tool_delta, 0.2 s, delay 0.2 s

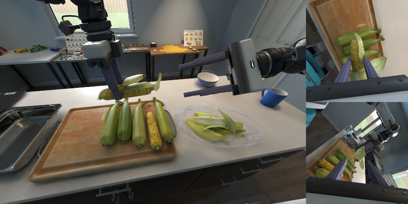R 95 157 276, -95 29 8, -15 -69 71, 70. L -120 222 310, 8 100 0, 2 0 100, 41. Base. Head -12 41. Camera 450, 0 66 75, 100 0 0

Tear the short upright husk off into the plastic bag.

R512506576499504496500 L500500499500500500490 B500500500 E499500
